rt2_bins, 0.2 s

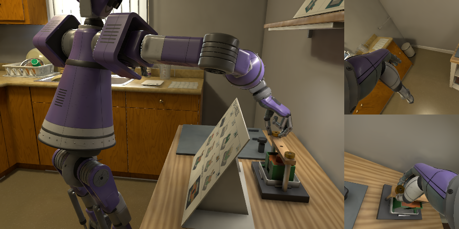R 339 -584 1015, 2 2 -100, 22 -98 -1, 21, tips 14 29 125, 24 66 125, 6 64 125, -10 43 56. L 463 227 1122, 0 0 -100, -100 0 0, 96, tips 15 12 123, 21 -106 124, 4 -106 125, -13 -107 122. Base. Camera -619 -858 1356, 75 59 -29, 62 -79 2

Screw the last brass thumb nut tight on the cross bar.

0 128 128 128 128 130 48 239 128 128 128 128 128 128 128 128 128 128 128 128 128 128 128 128 128 128 0 128 128 128 128 128 128 128 128 128 128 128 128 128 128 128
